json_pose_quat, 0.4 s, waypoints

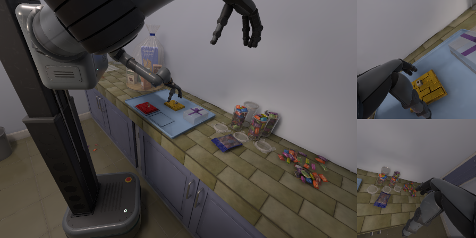R 566 -205 1292, 1 0 -100, 100 0 1, 96, tips 17 -11 123, 29 104 124, 6 105 125, -18 105 121. L 502 336 835, -1 1 -100, -79 -62 0, 96, tips 17 13 122, 29 -106 123, 6 -107 124, -13 -40 67. Base. Camera 304 -714 1345, 19 82 -54, 98 -17 8
{"right": {"position": [0.566, -0.205, 1.292], "rotation": [0.002, 0.707, 0.708, 0.004], "gripper": 0.096, "thumb": [0.017, -0.011, 0.123], "index": [0.029, 0.104, 0.124], "middle": [0.006, 0.105, 0.125], "ring": [-0.018, 0.105, 0.121]}, "left": {"position": [0.502, 0.336, 0.835], "rotation": [0.002, -0.899, 0.438, 0.009], "gripper": 0.096, "thumb": [0.017, 0.013, 0.122], "index": [0.029, -0.106, 0.123], "middle": [0.006, -0.107, 0.124], "ring": [-0.013, -0.040, 0.067]}, "base": [0.000, 0.000, 0.000]}

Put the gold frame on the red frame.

{"right": {"position": [0.567, -0.205, 1.292], "middle": [0.006, 0.104, 0.125]}, "left": {"position": [0.508, 0.357, 0.797], "rotation": [0.002, -0.879, 0.477, 0.009], "index": [0.029, -0.107, 0.123]}}
